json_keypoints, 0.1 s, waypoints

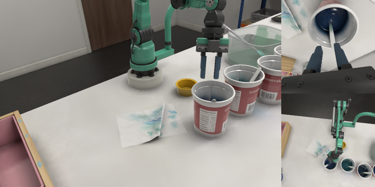R 363 -36 1050, 23 -28 -93, 68 73 -5, 24. Camera 737 -493 1370, -71 45 -54, 57 81 -8
{"arm": {"points": [335.9, -2.6, 1162.3, 348.4, -52.0, 1051.5, 378.0, -19.9, 1049.1]}}

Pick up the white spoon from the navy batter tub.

{"arm": {"points": [341.7, 7.2, 1145.9, 354.1, -43.6, 1035.7, 384.8, -12.6, 1033.5]}}
